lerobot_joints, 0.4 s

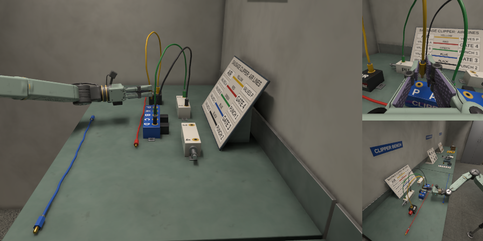R joints 58 108 -103 119 -9 -48 -66, 894 48 121, 98 21 1, 21 -98 5, 14. Torso joints 569. Base. Camera 934 -1074 452, 8 92 -38, 100 -8 2
{"j1.pos": 57.6, "j2.pos": 108.3, "j3.pos": -102.8, "j4.pos": 118.6, "j5.pos": -8.6, "j6.pos": -48.4, "j7.pos": -65.9, "grip.pos": 12, "t1.pos": 568.9, "forward.pos": 0.0, "left.pos": 0.0, "turn_left.pos": 0.0}

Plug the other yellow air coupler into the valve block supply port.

{"j1.pos": 53.5, "j2.pos": 106.1, "j3.pos": -101.9, "j4.pos": 115.2, "j5.pos": 1.1, "j6.pos": -49.4, "j7.pos": -72.1, "grip.pos": 0, "t1.pos": 568.4, "forward.pos": 0.1, "left.pos": 0.1, "turn_left.pos": 0.0}
